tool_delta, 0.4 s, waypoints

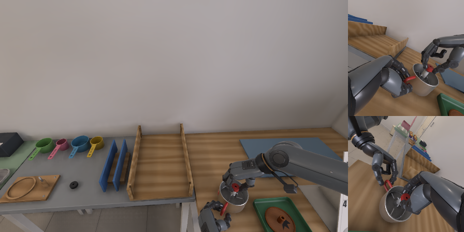R 228 558 323, 0 100 0, -97 0 23, 17, tips 16 30 123, 25 61 124, 6 64 124, -13 41 57. L 174 606 261, 71 50 50, 58 -1 -81, 18, tips 17 -30 123, 25 -64 125, 6 -64 124, -13 -40 67. Base. Camera 650, 0 59 81, 100 0 0

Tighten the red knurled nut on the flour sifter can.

R500501500500500546485t506537483i499483493m500480490r500500499 Lt500500500i500500500m500500500r500500500 B500500500
